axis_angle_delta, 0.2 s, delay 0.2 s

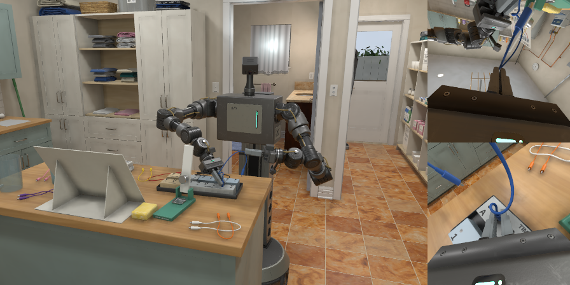R 619 79 62, 30 70 -65, 92 -38 2, 10. L 565 180 207, 38 -91 14, 92 38 0, 2. Base. Camera 1962 681 631, -87 -42 -25, -43 90 0

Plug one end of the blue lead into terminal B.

right position: 0.0 0.1 -0.1; rotation: 0.14 0.92 0.37 0.1; gripper: 0.0
left position: 0.0 0.0 0.0; gripper: 0.4
base: 0.0 0.0 0.0
